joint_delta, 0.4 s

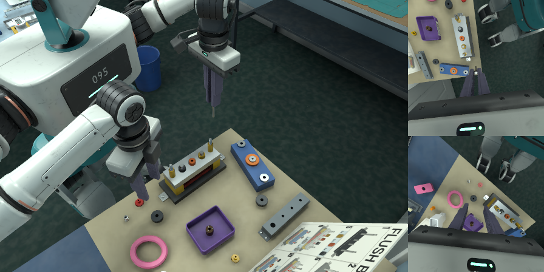R joints 104 35 -80 114 -72 101 -111, 369 -116 155, 0 1 -100, -22 98 1, 47. L joints 119 40 -89 109 118 -101 -35, 374 153 211, 0 1 -100, -95 30 0, 10. Torso joints 238. Base. Camera 677 -333 745, -37 53 -77, 84 55 -2

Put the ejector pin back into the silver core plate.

R479560526526498526189500 L491332492419497553573491 B500500500
